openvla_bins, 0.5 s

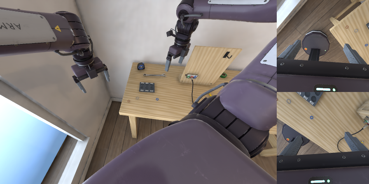R 207 -158 594, 0 62 78, 80 -48 38, 110. L -203 -37 493, 0 62 78, 80 -48 38, 110. Camera 661, 0 -62 -79

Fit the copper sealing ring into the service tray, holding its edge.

128 154 161 128 128 128 255 128 153 161 128 128 128 255
